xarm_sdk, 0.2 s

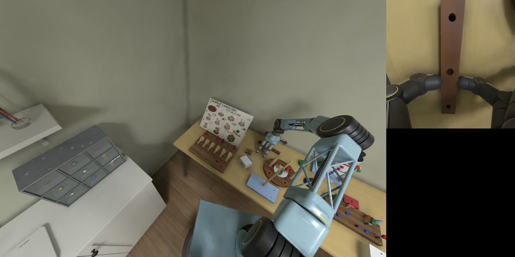R 826 -242 803, 0 1 -100, -86 51 1, 23, tips 0 -26 157, 30 120 161, 0 20 159, -30 119 162. Base. Camera 17 223 1759, 66 17 -73, 25 -97 0
arm.set_servo_cartesian([825.8, -241.8, 803.1, 179.6, 0.4, -120.5])
arm.set_gripper_position(126)
arm.move_thumb(0.0, -26.0, 156.7)
arm.move_index(30.3, 119.9, 161.1)
arm.move_middle(0.0, 19.9, 158.6)
arm.move_ring(-30.3, 118.6, 162.4)
base.move(0.0, 0.0, 0.0)

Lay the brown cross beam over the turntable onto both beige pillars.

arm.set_servo_cartesian([826.0, -241.9, 809.9, 179.8, 0.4, -120.5])
arm.set_gripper_position(43)
arm.move_thumb(0.0, -16.3, 153.0)
arm.move_index(30.3, 111.9, 167.1)
arm.move_middle(0.0, 6.4, 152.1)
arm.move_ring(-30.3, 109.6, 168.4)
